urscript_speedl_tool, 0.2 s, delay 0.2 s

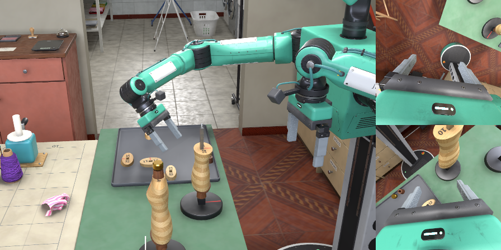R -62 699 1315, 58 77 -28, -43 0 -90, 93. L 256 487 879, 0 100 0, -26 0 97, 110. Base. Camera 1714, 0 44 90, 100 1 0

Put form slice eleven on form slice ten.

speedl(in_tool([-0.213, -0.092, -0.046, -0.63, -0.02, 0.75]), a=5) # right
rq_move(40) # right
speedl(in_tool([0.000, 0.003, -0.001, 0.00, 0.00, 0.00]), a=5) # left
rq_move(0) # left
set_base([0.000, 0.000, 0.00])
